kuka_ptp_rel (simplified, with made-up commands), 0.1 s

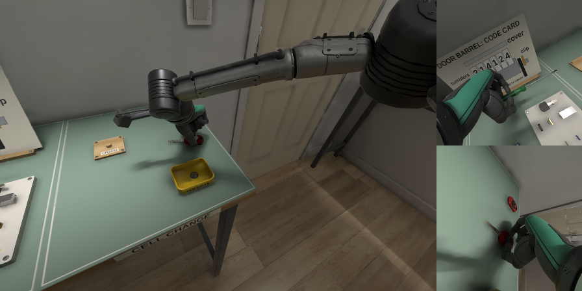R joints 129 18 -116 97 70 -81 80, 583 -66 865, -3 -33 -94, 99 -11 1, 6, tips 18 31 107, 18 61 108, 7 44 65, -10 42 58, -22 41 52. L joints 110 98 -78 106 -84 67 -155, 501 442 971, 4 -29 -96, -98 -17 1, 2, tips 18 -33 107, 19 -57 108, 7 -44 68, -10 -41 61, -20 -38 55. Torso joints 146. Base. Head -14 27. Camera 202 -21 1189, 71 -21 -67, -23 -97 6

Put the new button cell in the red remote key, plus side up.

R: PTP_REL {A1 -0.35, A2 1.92, A3 0.67, A4 1.18, A5 -0.43, A6 1.76, A7 0.99}
R: GRIP(0.0)
R: SET_index({index_x -0.8, index_y 1.5, index_z 1.3})
L: GRIP(0.0)
